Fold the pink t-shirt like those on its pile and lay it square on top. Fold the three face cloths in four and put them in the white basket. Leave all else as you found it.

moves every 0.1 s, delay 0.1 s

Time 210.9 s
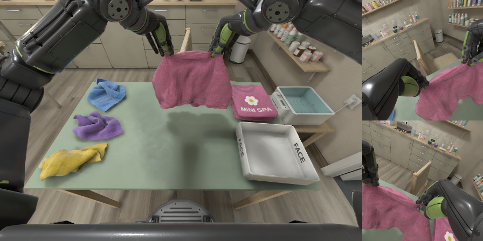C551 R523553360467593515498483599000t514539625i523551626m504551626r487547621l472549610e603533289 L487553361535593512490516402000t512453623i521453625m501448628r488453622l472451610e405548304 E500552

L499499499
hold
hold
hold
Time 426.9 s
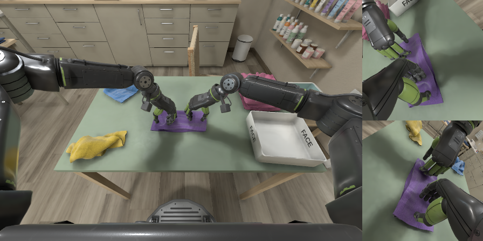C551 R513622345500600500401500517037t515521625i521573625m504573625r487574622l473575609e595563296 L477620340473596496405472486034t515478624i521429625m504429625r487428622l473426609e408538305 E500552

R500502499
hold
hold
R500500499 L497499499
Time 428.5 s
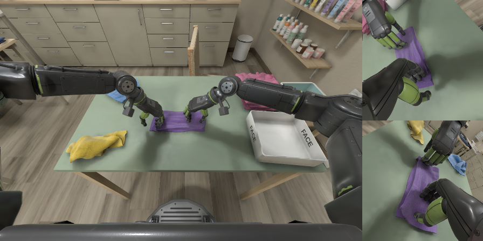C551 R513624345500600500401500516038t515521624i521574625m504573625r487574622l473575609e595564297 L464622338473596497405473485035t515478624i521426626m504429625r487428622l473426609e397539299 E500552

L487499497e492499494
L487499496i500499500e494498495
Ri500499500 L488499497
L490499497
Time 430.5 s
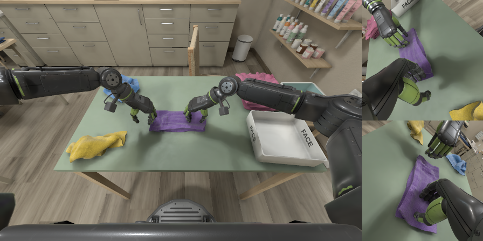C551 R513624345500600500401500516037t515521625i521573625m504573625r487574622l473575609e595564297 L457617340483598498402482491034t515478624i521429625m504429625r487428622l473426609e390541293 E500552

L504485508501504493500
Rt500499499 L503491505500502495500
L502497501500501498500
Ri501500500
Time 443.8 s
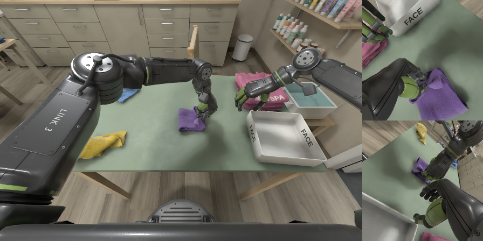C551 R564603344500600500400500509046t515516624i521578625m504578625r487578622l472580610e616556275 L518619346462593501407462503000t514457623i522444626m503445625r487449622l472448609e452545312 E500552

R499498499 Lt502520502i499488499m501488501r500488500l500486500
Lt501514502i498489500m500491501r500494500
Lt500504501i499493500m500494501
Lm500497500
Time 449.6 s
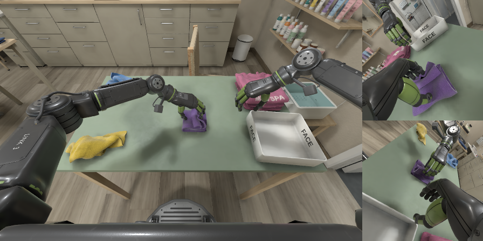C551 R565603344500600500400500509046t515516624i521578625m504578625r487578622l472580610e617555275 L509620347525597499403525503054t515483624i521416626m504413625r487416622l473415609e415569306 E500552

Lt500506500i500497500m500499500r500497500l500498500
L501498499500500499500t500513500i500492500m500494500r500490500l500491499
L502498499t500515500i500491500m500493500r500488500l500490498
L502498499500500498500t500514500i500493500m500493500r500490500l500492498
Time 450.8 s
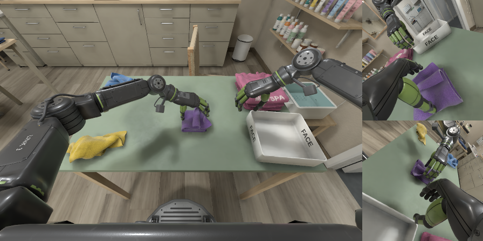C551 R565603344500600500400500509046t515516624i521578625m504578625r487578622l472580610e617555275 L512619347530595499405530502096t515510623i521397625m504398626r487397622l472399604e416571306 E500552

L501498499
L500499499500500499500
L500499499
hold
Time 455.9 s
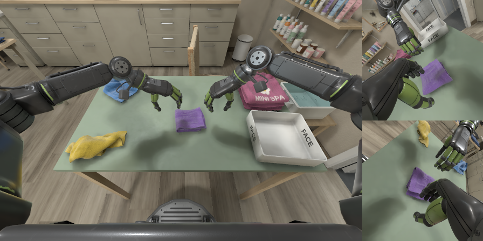C551 R532603343512599498401513507040t515520624i521575625m504575625r487576622l472578610e604553290 L482603346521598501402521493066t515495625i521414625m504413625r488411622l472411609e394558297 E500552

R456502499500498494500 L459495492500493502500t500496500i500504500m500505500r500504500l500505500
R457503499500498493500 L459495491499492502500t500496500i500505500m500505500r500504500l500504500e474492474
R457505500500498493500 L459496489499492503500t500496500m500504500r500505500l500503500
R458506500501497494500 L460495488499492503500t500496500i500505500m500505500r500505500l500505500
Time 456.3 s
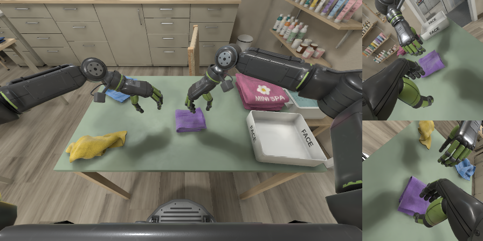C551 R514604344523597499403523504041t515518624i521575625m504575625r487576622l472578610e590551301 L464601343517598503403518482056t515490625i521420625m504419625r488416622l472417609e382556287 E500552

R458508499500497494500e456496516 L460497487499492502500t500496500r500505500
R461508499500498494500 L463497488500493502500t500496500i500503500m500504500r500505500l500503500
R469506500501498495500 L471498490500495502500t500496500i500502500r500505500
R480505500501499497500 L481498493499496501500t500496500
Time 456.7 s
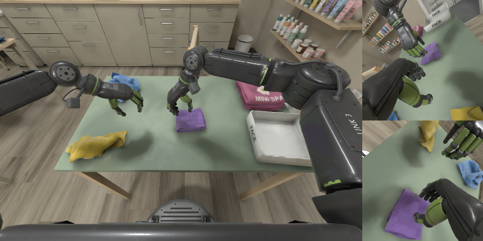C551 R497608344532595499405532500041t515518624i521575625m504575625r487576622l472578610e571549309 L447600339514599504405515471047t515486625i521424625m504424625r488422622l472422609e373554273 E500552

R491502499 L492498496t500496500i500503500m500501500
R499500499500500500500 Lt500490498i500506499m500503499
Lt500499500i500499500m499500500
L501499499i500498500m500499500
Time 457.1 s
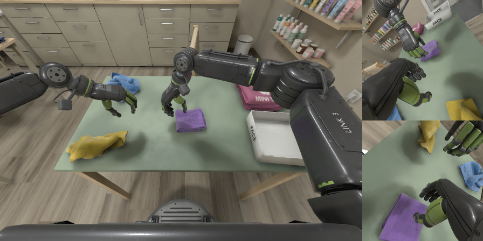C551 R493609344534594500406534500041t515518624i521575625m504575625r487576622l472578610e565550310 L443600337513599504406514469036t515478624i521428625m504426625r488424622l472422609e370554269 E500552

hold
hold
L502499499
R503498499
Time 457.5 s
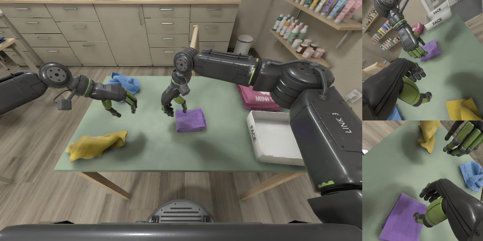C551 R493609344534594500406534500041t515518624i521575625m504575625r487576622l472578610e565550310 L443600337513599504406514469041t515481624i521425625m504425625r488424622l472422609e370554269 E500552

hold
hold
hold
R501508499500499500500
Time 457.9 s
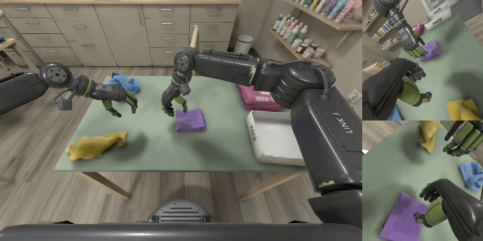C551 R493609344534594500406534500041t515518624i521575625m504575625r487576622l472578610e565550310 L443600337513599504406514469042t515481624i521425625m504425625r488424622l472422609e370554269 E500552

R501517499500498500500
R501521499
R500520499501499500500
R501520499501498500500
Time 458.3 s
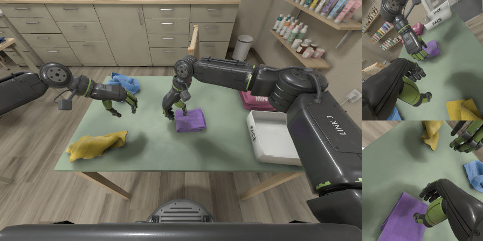C551 R493616344534594500406534498041t515518624i521575625m504575625r487576622l472578610e565553310 L443600337513599504406514469042t515481624i521425625m504425625r488424622l472422609e370554269 E500552

R501518499500498500500
R501511499
R501503499
hold
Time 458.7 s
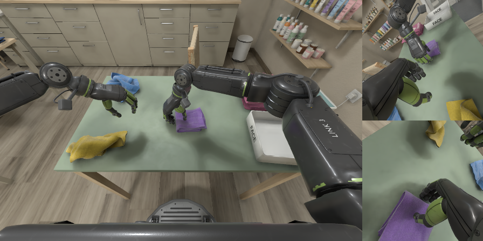C551 R493623344534594501406534496041t515518624i521575625m504575625r487576622l472578610e564558310 L443600337513599504406514469042t515481624i521425625m504425625r488424622l472422609e370554269 E500552

hold
R501499499
hold
R501500499
R501501499
hold
R502500499
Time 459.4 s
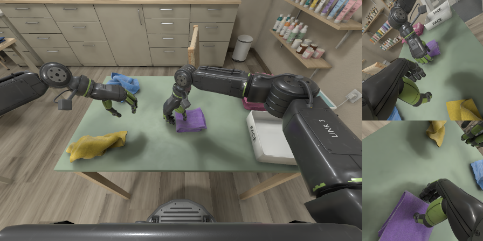C551 R493623344534594501406534496041t515518624i521575625m504575625r487576622l472578610e564558310 L443600337513599504406514469042t515481624i521425625m504425625r488424622l472422609e370554269 E500552

R502500499
hold
R501500499
hold
Ri500501500
Rr500496500l500496500
Rt500505500i500498500m500499500r500493500l500494500
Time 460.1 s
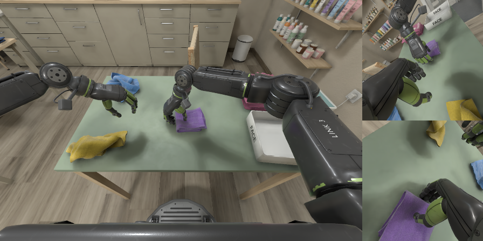C551 R493624344534594501406534496041t515518624i521574625m504575625r487576622l472578610e564558310 L443600337513599504406514469042t515481624i521425625m504425625r488424622l472422609e371554269 E500552

R502500499t501512498i500494499m500497499r500494500
Rt501519496i500490499m500495499l500497500
Rt501517496i500490499m500494499r500497500l500497500
Rt500509498i500495499r500497500l500496500
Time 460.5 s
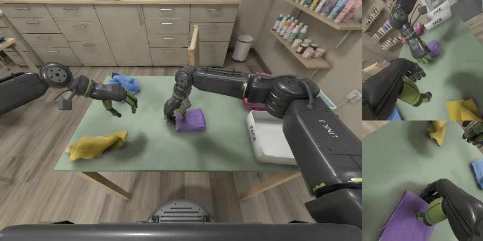C551 R494624344534594501406534496027t516528623i521569624m504572625r487570622l472572610e564558310 L443600337513599504406514469042t515481624i521425625m504425625r488424622l472422609e370554269 E500552

R500500499t500500501i500498500m500497500r500495500l500495500
R501501499t500497501m500498500r500495500l500495500
Rt500496502i500501501m500499501
Rt499496502m500499501
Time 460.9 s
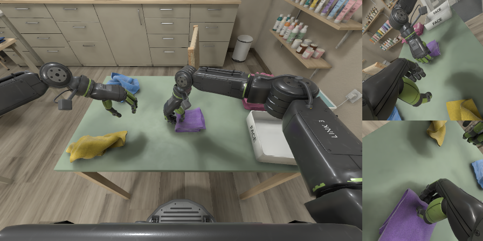C551 R493624344534594501406534496017t516534622i521564624m504568624r487565622l472567610e564559310 L443600337513599504406514469042t515481624i521425625m504425625r488424622l472422609e370554269 E500552

R502500499t499496502r500498500l501498500
Rm500498500r500498500
Ri500499500r500498500l500497500
R501500499r500498500
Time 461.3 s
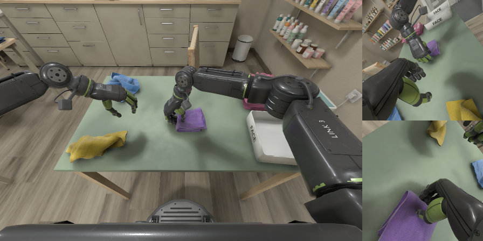C551 R494624344534594501406534496020t515531624i521565625m504567625r487563622l472565610e564559310 L443600337513599504406514469042t515481624i521425625m504425625r488424622l472422609e371554269 E500552

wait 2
R501500500
hold
R502500499t500498500
Rr500499500
hold
Rt500498500i500502500m500501500r500502500l500502500
Rt500496500i500504500m500503500r500507500l500507500
Rt500495501i500505501m500504501r500509500l501508500
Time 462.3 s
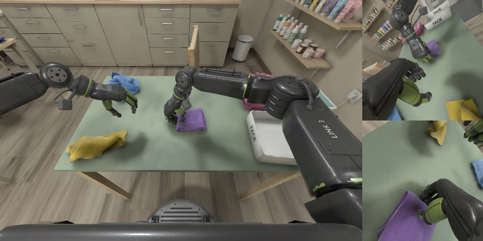C551 R494625344534594501406534496021t515529624i521565625m504566625r487561622l472563610e564559310 L443600337513599504406514469042t515481624i521425625m504425625r488424622l472422609e371554270 E500552

Rt500495501i500505501r500508500l500508500
Rt500496501i500506501m500504501
Rt500497500i500506501m500504500
Rt500497500i500507501m500504500
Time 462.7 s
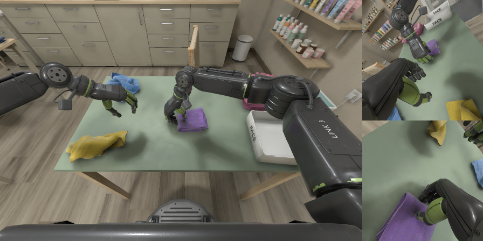C551 R494624345534594501406534496027t515525624i521566625m504568625r487570622l472571610e564559310 L443600337513599504406514469042t515481624i521425625m504425625r488424622l472422609e370554270 E500552

Rt500501500i500504501m500501500r500496500l500496500
Rt500507499i500500501m500498500r500493500l500493500
Rt501514497i500496499m500496499
R501500499t502520495i500493498m500494499
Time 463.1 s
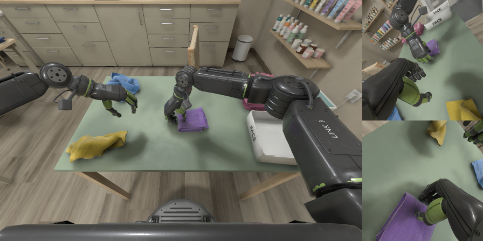C551 R494624345534594501406534496026t515526624i521566625m504568625r487565622l472567610e564559310 L443600337513599504406514469042t515481624i521425625m504425625r488424622l472422609e370554270 E500552

Rt502518495i500492498
hold
Rt501511497i500494499m500497500r500498500l501498500
R501500499t501509497m500496499
Rt501507498i499495499r500497500l500497500
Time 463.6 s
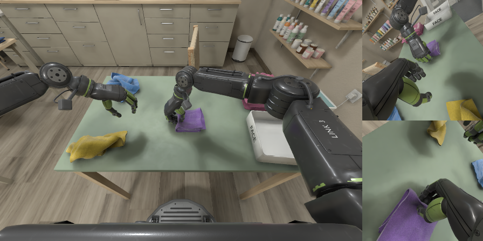C551 R494624345534594501406534496010t516538622i521562624m504564625r487562622l473564610e564559310 L443600337513599504406514469042t515481624i521425625m504425625r488424622l472422609e370554270 E500552

Rt500503499i499497499m500498499
Rt500504499i500496499m500498500
Rt501511497i500493498m500496499
Rt501512496i500492498
R502500499t502513496m500495499r500499500l501499500
Ri499491498r500498500
Rl500498500
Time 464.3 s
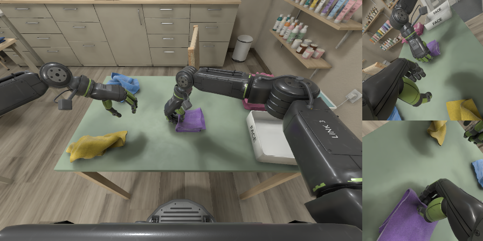C551 R494624345534594501406534496009t515538622i521562625m504562625r487560622l473561610e565559310 L443600337513599504406514469042t515481624i521425625m504425625r488424622l472422609e370554270 E500552

Rt502513495m501495498r500498500
Ri500490497
R502500499m500494498r500498499l500499500
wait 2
Rr500499500
R502500500t502514495
hold
Rl500499500
Ri499490497r500499500
hold
R501498499
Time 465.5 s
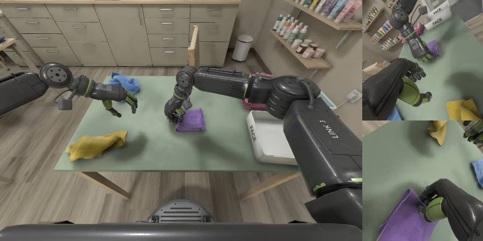C551 R494624345534594501406534496007t515539622i521562625m503562625r487557622l472558610e565559310 L443600337513599504406514469042t515481624i521425625m504425625r488424622l472422609e371554270 E500552

R502494499m501494498
R504489499
R505486499r500499500
R505485499i500490497
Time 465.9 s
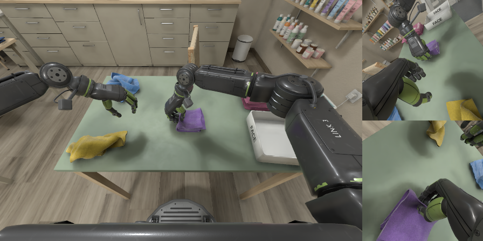C551 R495622344534594501406534496007t515539622i521561625m504561625r487557622l472558610e566558310 L443600337513599504406514469042t515481624i521425625m504425625r488424622l472422609e371554269 E500552

R504484499
R503485499
R502490499t502514495
Ri499490496l500499500
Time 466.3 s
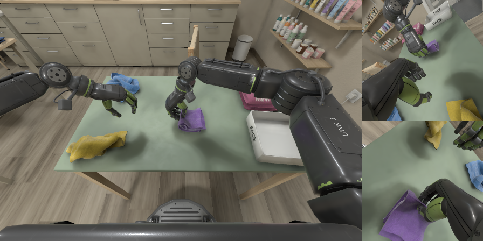C551 R496615344534594501406534496006t515539622i521561625m504561625r487557622l472558610e567555310 L443600337513599504406514469042t515481624i521425625m504425625r488424622l472422609e370554269 E500552

hold
hold
R503493499
R507486499
R512478498
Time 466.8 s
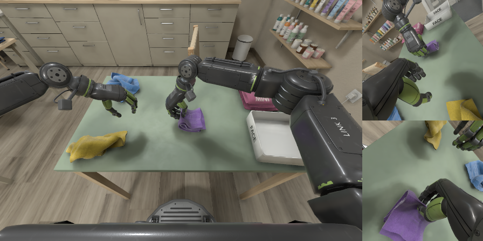C551 R497614344534594501406534496006t515540622i521561625m504561625r487557622l472557610e568554310 L443600337513599504406514469042t515481624i521425625m504425625r488424622l472422609e370554269 E500552

R517473498500501500500i500489497
R521470498e517481495
R524470497500501500500e519483494
R527471495500501500500m500494498r500498500e522487492
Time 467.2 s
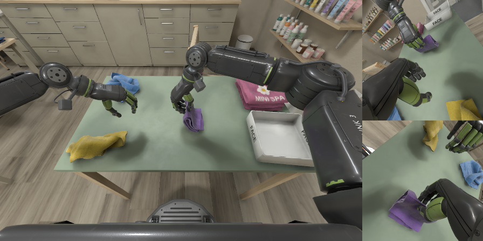C551 R502605344534594501406534497006t515539622i521561625m504561625r487557622l472557610e574548308 L443600337513599504406514469042t515481624i521425625m504425625r488424622l472422609e370554269 E500552

R530473493500501500500e524488490
R533475491500501500500
R534478490i499489496
R535483490500501500500m500494497
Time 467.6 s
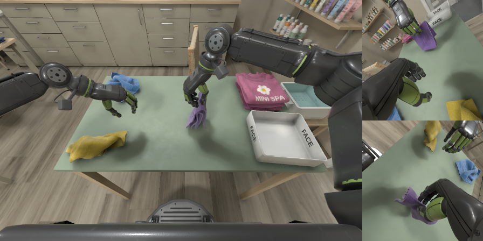C551 R516592341534594501406534498006t515539622i521561626m504561626r487556622l472557610e585542303 L443600337513599504406514469042t515481624i521425625m504425625r488424622l472422609e370554269 E500552

R535488490
R536491490499501500500
R536492490499501501500t502515495e527498480
R537493489500501501500
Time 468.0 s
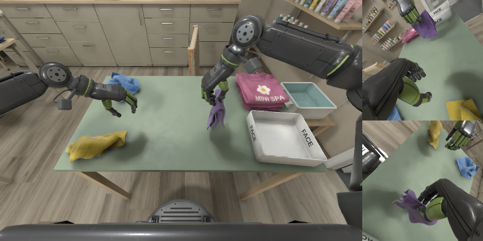C551 R531586337534594501406534500006t515539622i521561625m504561625r487556622l472557610e597542296 L443600337513599504406514469042t515481624i521425625m504425625r488424622l472422609e370554269 E500552

R538493489500501501500
R539494489
R539495489499501501500m501493497l500499500
R537496489
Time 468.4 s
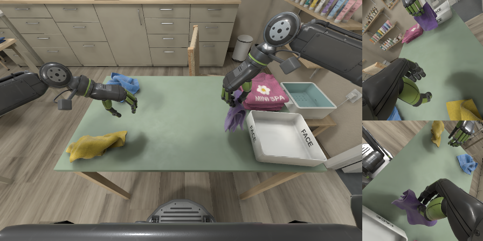C551 R547584333532595500405532501006t514540623i521561626m504561625r487556622l472557610e609542285 L443600337513599504406514469042t515481624i521425625m504425625r488424622l472422609e370554270 E500552

R534497490500501500500
R526498492500501500500e513500482
R517499494e508498488
R509499497
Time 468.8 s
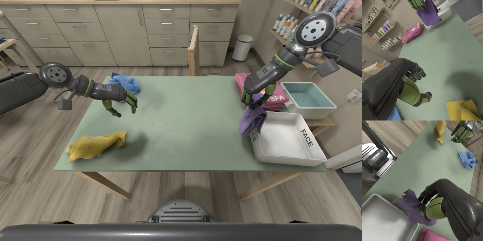C551 R561583329531595500405531502006t514540623i521561626m504561626r487556622l472556610e617543276 L443600337513599504406514469042t515481624i521425625m504425625r488424622l472422609e370554270 E500552

hold
hold
hold
hold
